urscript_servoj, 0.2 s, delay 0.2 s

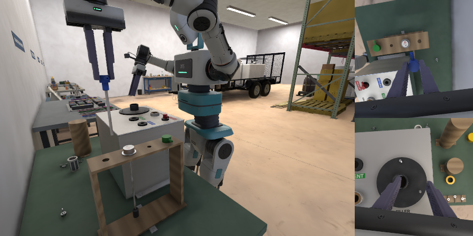R joints 116 49 -95 130 -87 82 82, 409 -148 391, 36 9 -93, 1 -100 -9, 62. L joints 127 31 -120 47 -62 105 -67, 562 345 510, 1 1 -100, 98 19 1, 25. Torso joints 400. Base. Camera 576 847 522, -40 -87 -28, -91 42 -2
servoj([2.0288, 0.8611, -1.6529, 2.2664, -1.5217, 1.4329, 1.4227]) # right
rq_move(132) # right
servoj([2.2169, 0.5373, -2.0878, 0.8219, -1.0768, 1.8289, -1.1750]) # left
rq_move(204) # left
set_torso([0.400])
set_base([0.000, 0.000, 0.0000])

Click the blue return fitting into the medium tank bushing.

servoj([2.0301, 0.8622, -1.6517, 2.2667, -1.5201, 1.4339, 1.4222]) # right
servoj([2.3356, 0.6213, -2.0409, 1.2860, -1.0012, 1.7594, -0.8064]) # left
rq_move(254) # left
set_base([0.000, 0.000, 0.0001])
